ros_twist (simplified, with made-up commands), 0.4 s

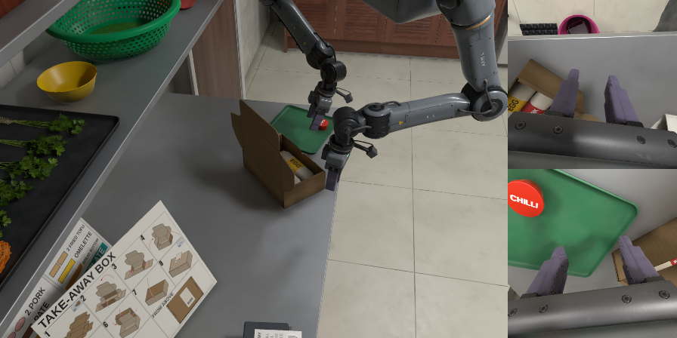R 158 -178 100, 29 -10 -95, 35 94 1, 68. L 291 191 163, 14 2 -99, 72 68 11, 36. Base. Camera 863 1068 1155, -26 -70 -67, -92 39 -5

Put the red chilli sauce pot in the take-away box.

right_twist: {linear: {x: -0.151, y: -0.104, z: -0.029}, angular: {x: -0.01, y: 0.00, z: -0.36}}
right_gripper: {position: 0.068}
left_twist: {linear: {x: 0.000, y: 0.000, z: 0.000}, angular: {x: 0.00, y: 0.00, z: 0.00}}
left_gripper: {position: 0.036}
cmd_vel: {linear: {x: 0.000, y: 0.000}, angular: {z: 0.000}}
